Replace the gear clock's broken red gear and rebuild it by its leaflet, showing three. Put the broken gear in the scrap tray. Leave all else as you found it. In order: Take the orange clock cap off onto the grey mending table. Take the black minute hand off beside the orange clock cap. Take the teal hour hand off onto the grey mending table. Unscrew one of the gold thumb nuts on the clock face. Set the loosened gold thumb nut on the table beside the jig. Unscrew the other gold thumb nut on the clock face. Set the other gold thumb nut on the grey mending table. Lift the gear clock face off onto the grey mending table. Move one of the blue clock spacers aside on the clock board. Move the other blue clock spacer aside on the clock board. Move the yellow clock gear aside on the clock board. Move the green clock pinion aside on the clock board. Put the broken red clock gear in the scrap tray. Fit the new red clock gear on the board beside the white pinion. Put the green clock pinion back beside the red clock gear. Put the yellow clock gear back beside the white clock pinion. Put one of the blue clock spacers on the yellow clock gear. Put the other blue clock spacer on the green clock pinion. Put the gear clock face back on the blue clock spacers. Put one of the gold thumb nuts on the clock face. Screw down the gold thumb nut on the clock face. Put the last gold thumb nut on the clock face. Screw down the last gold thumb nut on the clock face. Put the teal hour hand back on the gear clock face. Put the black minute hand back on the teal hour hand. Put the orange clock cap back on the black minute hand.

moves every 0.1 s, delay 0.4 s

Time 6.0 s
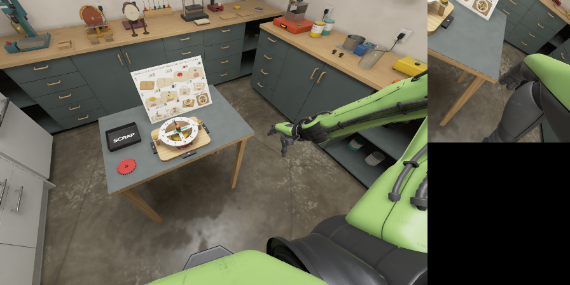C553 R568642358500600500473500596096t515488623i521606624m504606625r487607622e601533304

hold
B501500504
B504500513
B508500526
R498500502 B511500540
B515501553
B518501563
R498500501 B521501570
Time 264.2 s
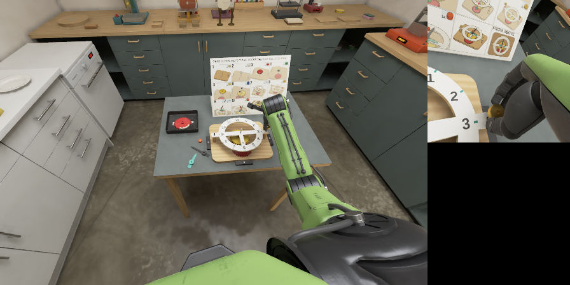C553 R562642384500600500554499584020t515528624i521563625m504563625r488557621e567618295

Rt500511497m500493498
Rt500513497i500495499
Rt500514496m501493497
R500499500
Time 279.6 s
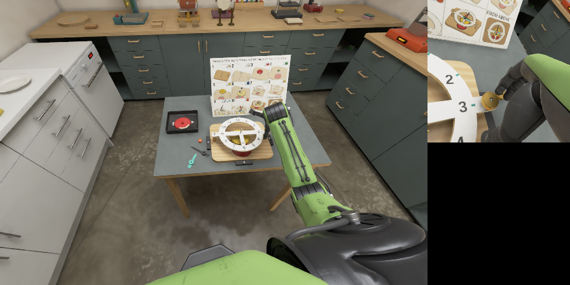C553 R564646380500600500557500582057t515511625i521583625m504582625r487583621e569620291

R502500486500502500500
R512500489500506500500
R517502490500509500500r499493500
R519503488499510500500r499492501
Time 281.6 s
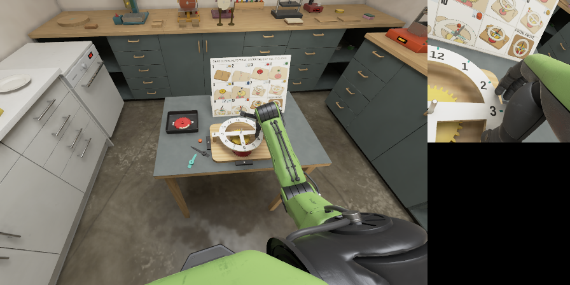C553 R554646381500600500543500590057t515511625i521583625m504583625r488590622e563622291

R516501495499508500500i498494500m498490500r500501500
R511500506i497490500m499496500
R498499514500497500500i498491500m500501500r500502500
R484500517500491500500i500498500
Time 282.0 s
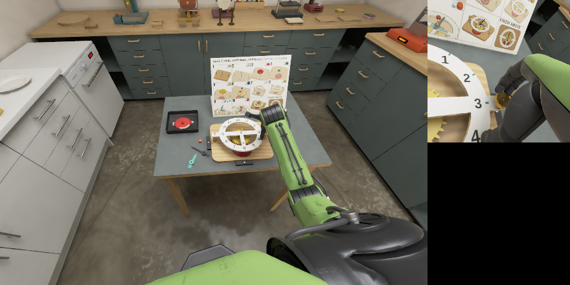C553 R560646377500600501553499585063t515511625i523588625m505589625r487582622e568621288

R475500516500488500500i501501500r500501500
R473499512500488500500
R479499500500491500500i500502500
R488500489
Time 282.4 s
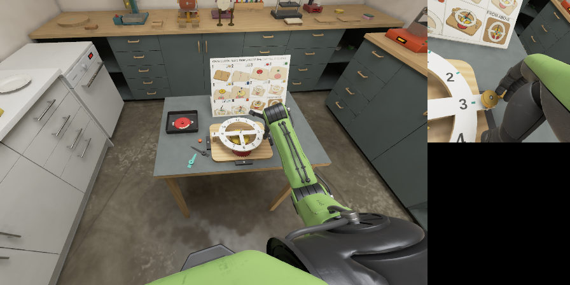C553 R564646380500600500557500582056t515511624i520581625m503581625r487583622e569620291

R502501486500502500500
R513501489500506500500
R518502490500509500500r500493500
R519503489499510500500r499493500
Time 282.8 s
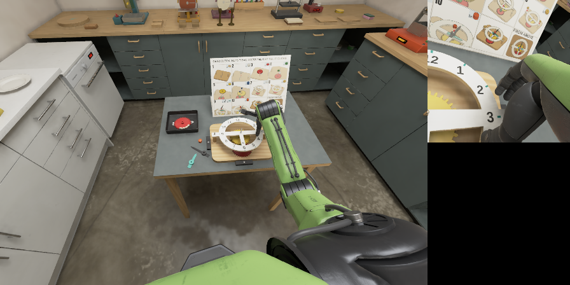C553 R554646383500600500543500590057t515511625i521582625m504583625r487583622e563621293

R519503486498510500500m498494499r499495500
R518502487499510500500m498490499r500499500
R515501495499508500500i498494500m499491499r500501500
R512500505500505500500i498490500m500498500r500502500
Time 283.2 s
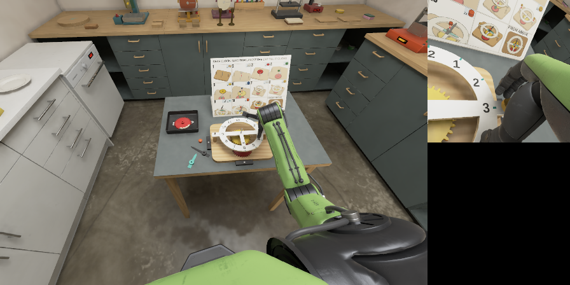C553 R557645380500600501548499588060t515511625i521583625m505588626r488586621e566621290

R507499508500503500500i499492500m501501500r500502500
Ri500498500
Ri501501500
R500500499
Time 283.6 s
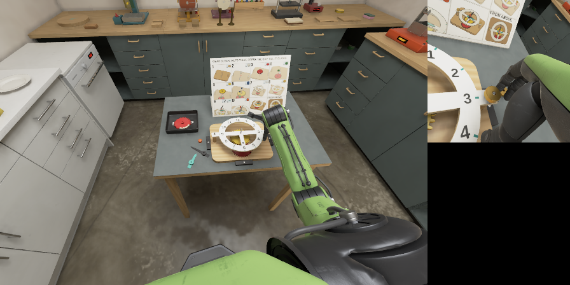C553 R563646376500600500558500582059t515511625i521587625m503582625r487582621e570621288

Ri500502500
hold
R500501501
hold
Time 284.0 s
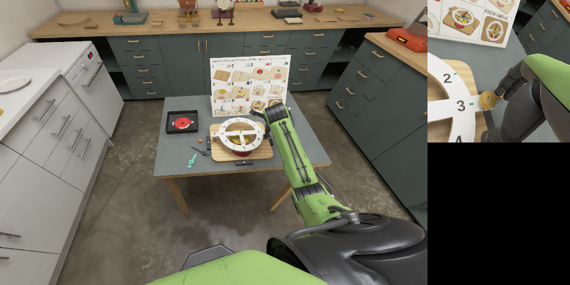C553 R565646378500600500560500580056t515511625i521581625m504582625r487583621e570620290

R501500500
hold
hold
hold
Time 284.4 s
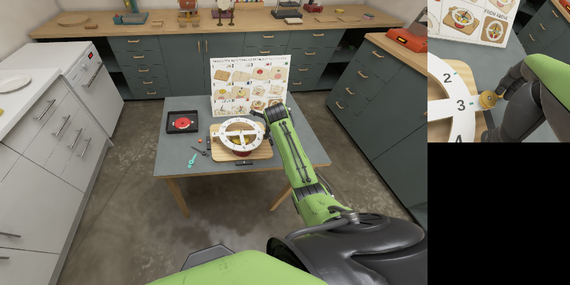C553 R565646378500600500560500580057t515511625i521583625m504582625r487583621e570620290

R490500507500494500500
R479500513500489500500
R473500515500487500500
R473500512500488500500
R479500501500491500500
R488500489
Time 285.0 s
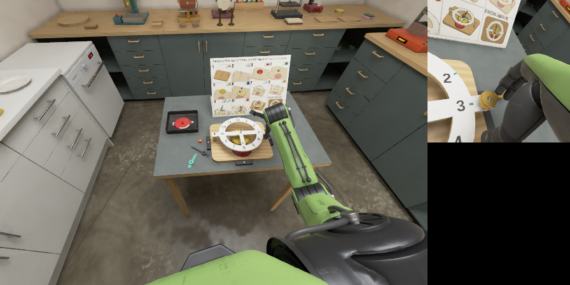C553 R564647379500600500558500582057t515511625i521583625m504582625r487583621e569620290

R501500486500502500500
R512500489500506500500
R517501490500509500500r499493500
R519502488499510500500r499492500
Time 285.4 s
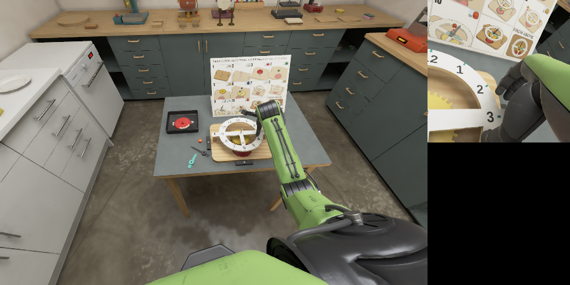C553 R555646383500600500543500590057t515511625i521583625m504582625r487583621e563621293

R519503486499510500500r500493500
R518501487499510500500m498490500r500498500
R516501495499508500500i498494500m499490500r500501500
R512500505i498490501m499496500
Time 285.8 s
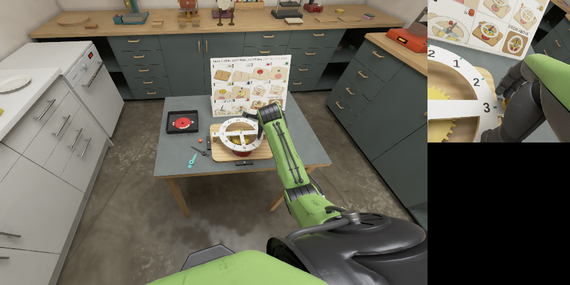C553 R557646380500600501548499588060t515511625i521583625m506588625r488587621e566621289

R498500514500497500500i499492500m500501500r500502500
R484500518500491500500i500498500
R474500517500488500500i500501500
R473499512500488500500
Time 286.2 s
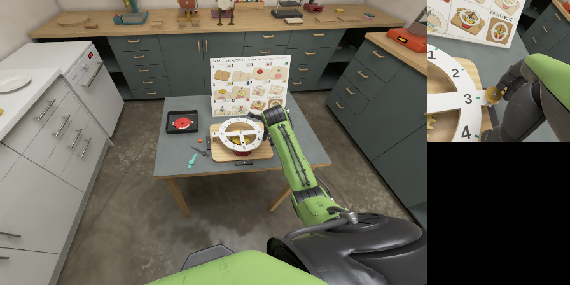C553 R563647376500600500558500582059t515511625i521588625m504582625r487581621e570621288

R480499499500491500500
R489500488
R501500486500502500500
R512500489500506500500
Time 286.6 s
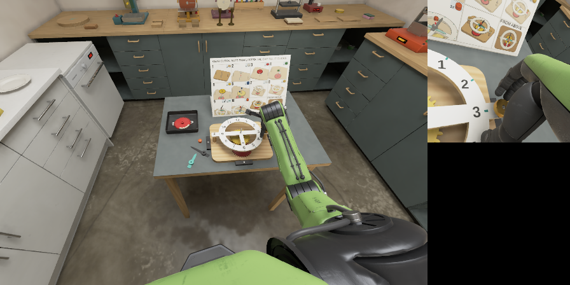C553 R559647383500600500550500587056t515511625i521581625m504582625r487583621e565620292

R518502490500509500500r500493500
R519504489499510500500m499500500r499494501
R520505486498510500500
R520506487498510500500m498494501r500500501
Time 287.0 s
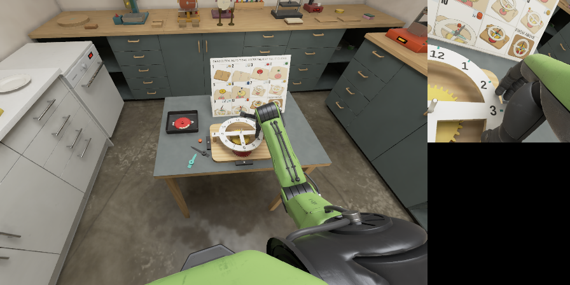C553 R554646381500600500543500590057t515511625i521582626m504582625r488589621e563622291

R517507496498508501500m498493501r500502500
R512507507m499498500
R499507515497498500500m500501500
R484502518498492500500
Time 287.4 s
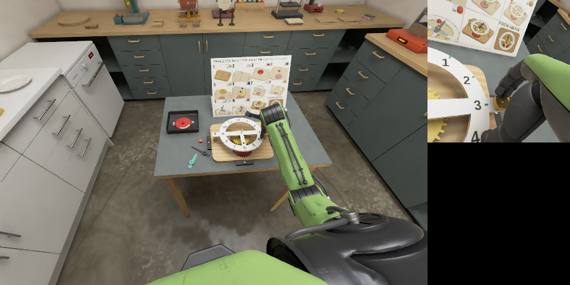C553 R561645378500600502553498585060t515511625i522584626m505588625r487582622e569621289

R474499516500488500500
R472499511500488500500
R479499500500491500500
R489500489
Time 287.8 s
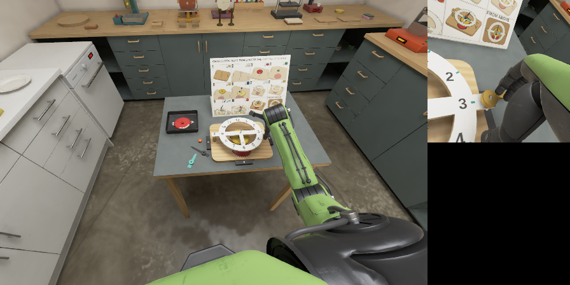C553 R564647379500600500557500582057t515511625i521583625m504582625r487584622e569620290

R502501486500502500500
R512500489500506500500
R518501489500509500500r499493500
R519503488499510500500r499492500
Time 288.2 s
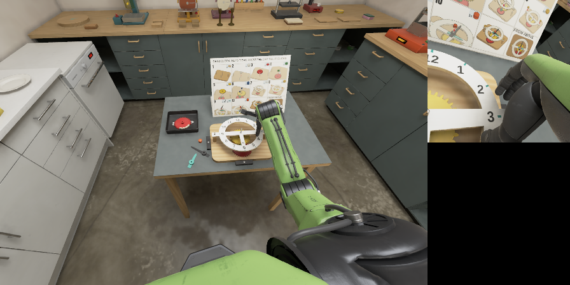C553 R554646384500600500543500590057t515511625i521582625m504583626r487584622e563621293

R521504486498511500500r500493500
R521505487498510500500m498491500r500498500
R519505495498508500500i498499500m498489499r500501500
R515507505498506500500i498498500m499496499r500502500
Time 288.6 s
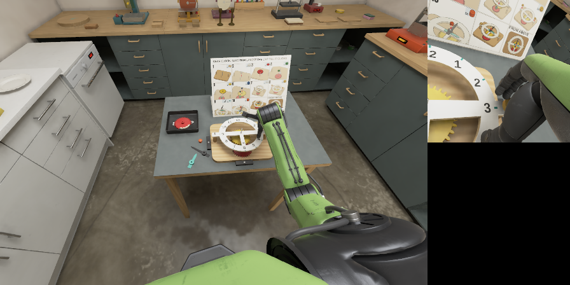C553 R557645380500600501547499588059t515511625i521582625m507586626r488587622e566622290

R510507508m499500500r500502500
Rm500502500
R499499500
hold
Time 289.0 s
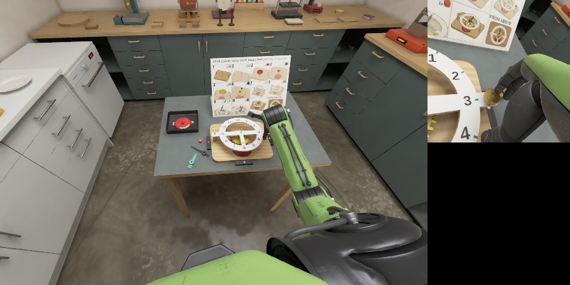C552 R563645377500600502557498582057t515511625i522583625m504582625r487581622e571621289

hold
hold
R501501502
hold
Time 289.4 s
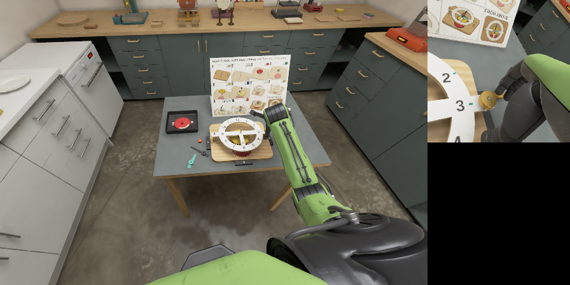C553 R566647378500600500559500581057t515511625i521583625m504582625r487583622e570620289

hold
R501500499
hold
R500500500
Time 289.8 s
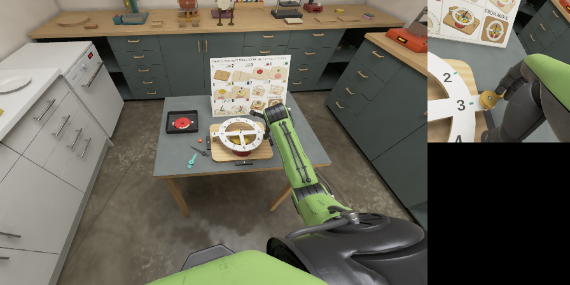C553 R565647379500600500559500580057t515511625i521583625m504582625r487583622e570620290

R494499504500497500500
R485499510500492500500
R477500514500489500500
R473500515500487500500
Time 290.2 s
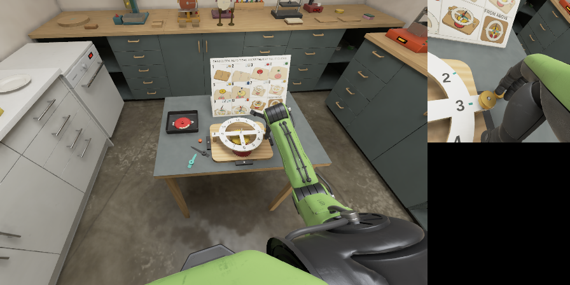C553 R566647379500600500559500580057t515511625i521583625m504582625r487583622e570620290

R476500507500489500500
R483500494500494500500
R495500486500499500500
R507500487500504500500
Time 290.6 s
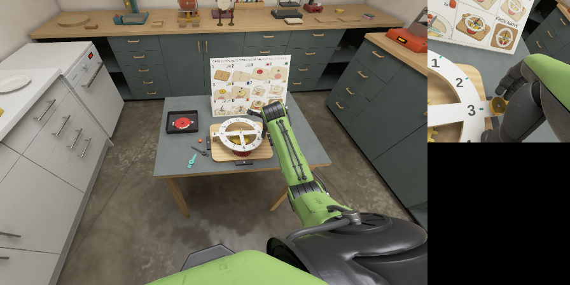C553 R561647382500600500552500586057t515511625i521583625m504582625r487583622e566620292

R515501490500508500500
R518502490500509500500r499493500
R520503487499510500500m498499500r499493500
R521504485498511500500r500496500
